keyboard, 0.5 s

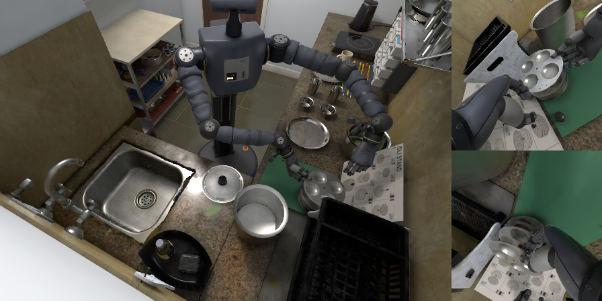R 380 885 483, 76 -3 -65, -2 100 -8, 0, tips 16 40 123, 22 51 125, 8 51 125, -12 55 119, -26 48 108. L 548 834 517, 0 100 0, 50 0 87, 34, tips 14 -22 125, 23 -71 125, 6 -72 126, -10 -40 66, -22 -39 59. Base. Camera 1028, 1 81 59, 100 -1 0

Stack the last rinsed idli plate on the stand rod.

R> d2 f12 s1 l1 middle 0 1 1
